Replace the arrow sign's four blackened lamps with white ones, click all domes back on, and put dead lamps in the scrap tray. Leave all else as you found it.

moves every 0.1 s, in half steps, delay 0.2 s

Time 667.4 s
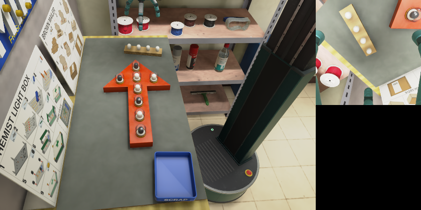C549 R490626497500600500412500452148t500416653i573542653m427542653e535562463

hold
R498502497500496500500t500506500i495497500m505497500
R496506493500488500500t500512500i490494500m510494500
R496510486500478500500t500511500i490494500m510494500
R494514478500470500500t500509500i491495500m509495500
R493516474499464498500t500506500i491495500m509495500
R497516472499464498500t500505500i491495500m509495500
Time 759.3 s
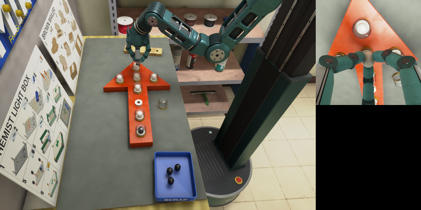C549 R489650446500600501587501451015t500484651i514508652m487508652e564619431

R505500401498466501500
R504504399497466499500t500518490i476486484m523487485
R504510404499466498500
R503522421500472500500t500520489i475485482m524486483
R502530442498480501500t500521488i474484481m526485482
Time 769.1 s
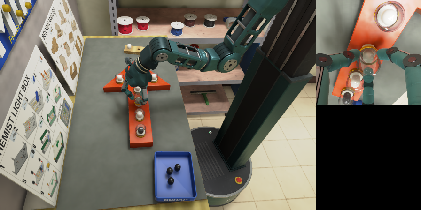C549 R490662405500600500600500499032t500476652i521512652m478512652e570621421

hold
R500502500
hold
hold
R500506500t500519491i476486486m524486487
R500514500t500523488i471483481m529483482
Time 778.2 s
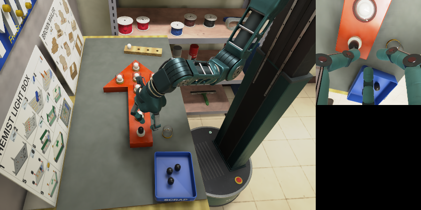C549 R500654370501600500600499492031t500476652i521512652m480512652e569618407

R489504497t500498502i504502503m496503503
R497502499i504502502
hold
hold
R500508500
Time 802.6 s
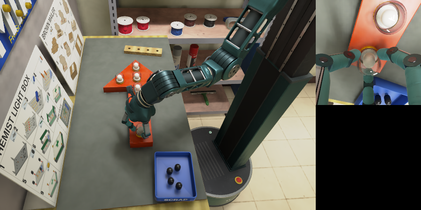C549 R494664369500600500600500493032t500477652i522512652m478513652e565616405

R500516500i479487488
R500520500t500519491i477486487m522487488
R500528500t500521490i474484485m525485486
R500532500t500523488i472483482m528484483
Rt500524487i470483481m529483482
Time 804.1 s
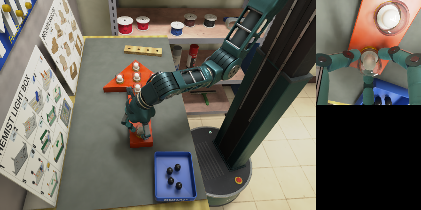C549 R494665369500600500600500493036t500476652i524514651m476514651e565616405

Ri501501500
R499496498t500497500
R500484500t500497500i501501500
R500468500t500497501i502501501m499501501
R501452502
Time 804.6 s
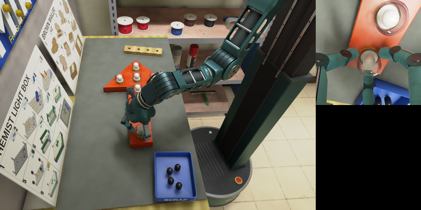C549 R494665369500600500600500493041t500472652i525514651m475515651e565616405

R508436505t500498501m498501501
R521424511t500499500i501501500
R529428517t500494500i505503500m495503500
R533440520t500489500i510506500m491505500
R529456517t500485500i513508500m487508500
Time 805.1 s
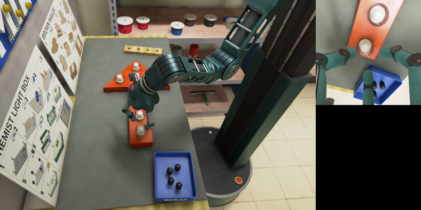C549 R497649370499600500600500493046t500468653i527516652m473516652e564616405

R521470511t500488500i511506500m489506500
R510484505
R504494502
hold
hold
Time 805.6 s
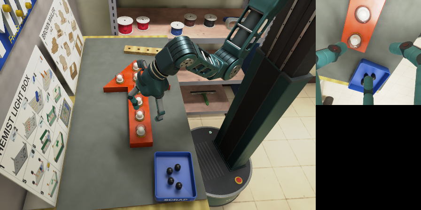C549 R502639374500600500600500493079t500452653i541524652m459524652e566617405

hold
hold
hold
hold
hold
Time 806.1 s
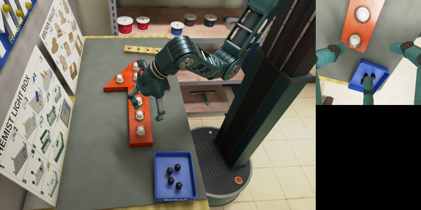C549 R502639374500600500600500493080t500452653i542524652m459524652e566617405

hold
hold
hold
hold
hold
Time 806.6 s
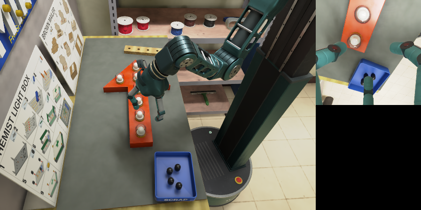C549 R502639374500600500600500493080t500452653i542524652m459524652e566617405

done
